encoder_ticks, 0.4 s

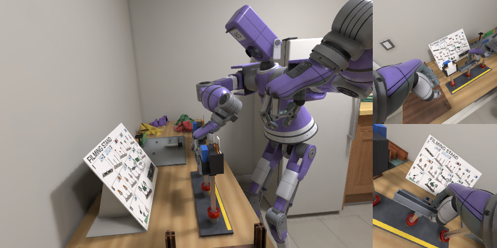R joints 107 -7 -93 75 47 -96 108, 542 123 962, 4 2 -100, 89 -45 3, 11, tips 14 33 124, 25 58 126, 6 59 125, -10 43 56. L joints 116 62 -59 49 104 -95 -33, 533 452 1160, -13 -22 -97, -86 51 0, 13, tips 15 -33 124, 24 -60 126, 6 -61 125, -10 -40 66. Torso joints 450. Base. Camera 914 755 1283, -42 -87 -25, -89 45 -6
3267,1972,985,2896,2582,954,3280,11,14,33,124,25,58,126,6,59,125,-10,43,56,3364,2748,1375,2601,3230,965,1670,13,15,-33,124,24,-60,126,6,-61,125,-10,-40,66,450,0,0,2048

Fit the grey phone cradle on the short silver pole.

3256,1969,980,2891,2575,956,3289,0,17,49,119,22,49,123,6,52,122,-10,43,56,3363,2748,1375,2602,3230,965,1670,12,15,-33,124,24,-61,126,6,-61,125,-10,-40,66,450,0,0,2048
